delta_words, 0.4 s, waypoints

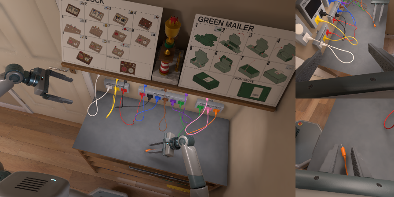R 71 1228 400, -69 72 8, 12 0 99, 35. L -369 918 602, 72 68 13, 18 0 -98, 128. Base. Camera 1285, 4 85 52, 100 -4 0

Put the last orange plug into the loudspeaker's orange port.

R left 10 down 17 away 2 tipnear 2 tipright 14 L right 0 tipaway 0 B500500500
